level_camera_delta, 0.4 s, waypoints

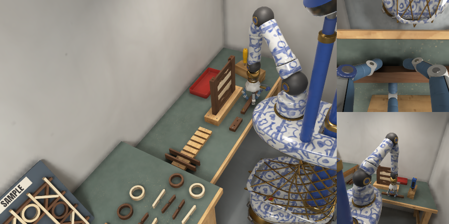R 298 1372 1455, 0 100 1, -90 0 -44, 45, tips 0 -30 147, 26 15 146, -27 16 147. Base. Camera 1395, -11 69 72, 99 15 0

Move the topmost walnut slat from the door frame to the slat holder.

R497478499500501500501i501501500m500501500 B500500500
